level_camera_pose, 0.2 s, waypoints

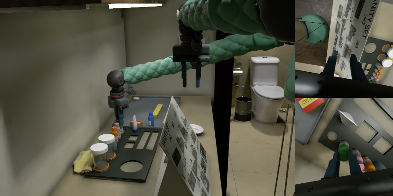R -157 530 1292, 1 100 0, 62 -1 -78, 20. L 131 239 873, 0 100 0, -98 1 20, 30. Base. Camera 620, -1 31 95, 100 4 0
R461633573501600500562499422020 L533560468500600500402501520030 B500500500

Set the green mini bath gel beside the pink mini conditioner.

R461633573501600500562499422033
